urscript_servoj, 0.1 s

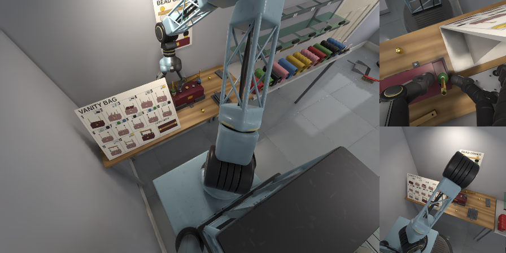R joints 41 38 43 106 -19 65 -56, 602 -63 146, -32 13 -94, 38 92 0, 33, tips 0 -29 176, 30 111 167, 0 27 177, -30 111 167. Torso joints 463. Camera -1 170 799, 44 -25 -86, -49 -87 0
servoj([0.7229, 0.6609, 0.7584, 1.8550, -0.3365, 1.1430, -0.9853])
rq_move(200)
set_thumb([0.000, -0.029, 0.176])
set_index([0.030, 0.111, 0.167])
set_middle([0.000, 0.027, 0.177])
set_ring([-0.030, 0.111, 0.167])
set_torso([0.463])

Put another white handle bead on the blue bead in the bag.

rq_move(199)
set_thumb([0.000, -0.030, 0.175])
set_index([0.030, 0.123, 0.158])
set_ring([-0.030, 0.123, 0.158])
